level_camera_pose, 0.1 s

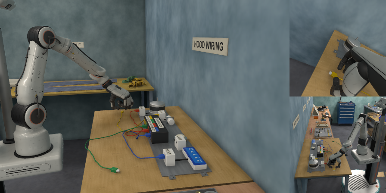R -153 470 1509, 0 99 12, 100 0 -1, 16, tips 24 40 155, 25 93 157, 9 62 105, -14 57 94, -30 55 85. Base. Camera 483, 0 24 97, 100 2 0
R462617627500599512600500499016t500500500i500500500m500500500r500500500l500500500 B500500500

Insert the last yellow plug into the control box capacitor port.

R462618627500599513600501499015m500499500
